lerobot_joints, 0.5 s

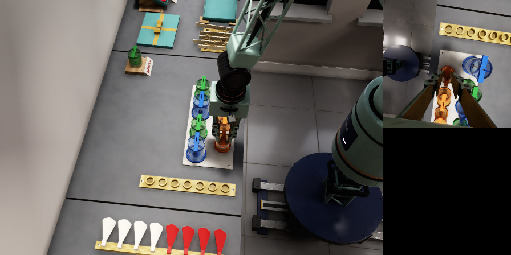R joints -11 36 129 0 15 -79, 603 113 902, 0 0 -100, 100 0 0, 30. Torso joints 159. Base. Camera 650 799 1979, 5 -55 -84, -99 -10 0
{"j1.pos": -11.1, "j2.pos": 36.3, "j3.pos": 128.9, "j4.pos": 0.2, "j5.pos": 14.8, "j6.pos": -79.3, "grip.pos": 17, "t1.pos": 158.7, "forward.pos": 0.0, "left.pos": 0.0, "turn_left.pos": 0.0}

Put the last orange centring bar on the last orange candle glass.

{"j1.pos": -10.6, "j2.pos": 32.4, "j3.pos": 128.1, "j4.pos": 0.1, "j5.pos": 19.4, "j6.pos": -79.7, "grip.pos": 40, "t1.pos": 158.7, "forward.pos": -0.2, "left.pos": 0.0, "turn_left.pos": 0.0}
